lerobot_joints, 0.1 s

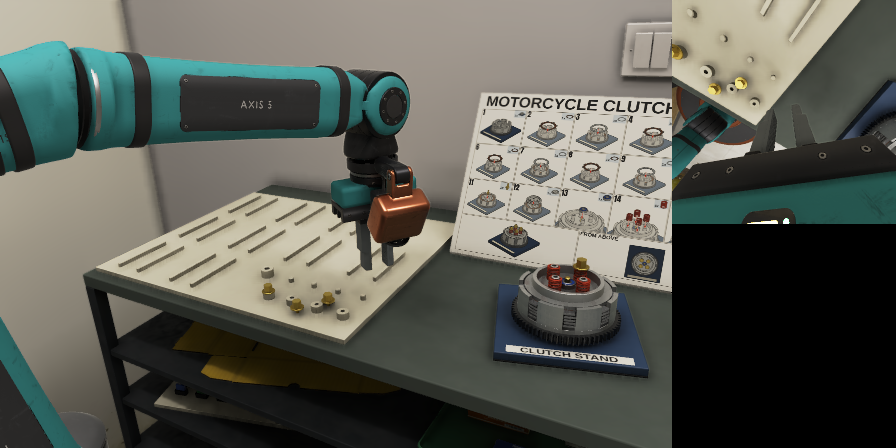R joints 30 -16 116 0 80 110, 434 -213 953, 0 -1 -100, 65 -76 0, 23. Camera -292 -443 1312, 86 35 -37, 35 -94 -6
{"j1.pos": 29.5, "j2.pos": -16.0, "j3.pos": 115.6, "j4.pos": -0.5, "j5.pos": 80.2, "j6.pos": 110.2, "grip.pos": 21}

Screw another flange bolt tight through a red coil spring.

{"j1.pos": 23.1, "j2.pos": -19.3, "j3.pos": 120.2, "j4.pos": 0.2, "j5.pos": 79.2, "j6.pos": 105.5, "grip.pos": 21}
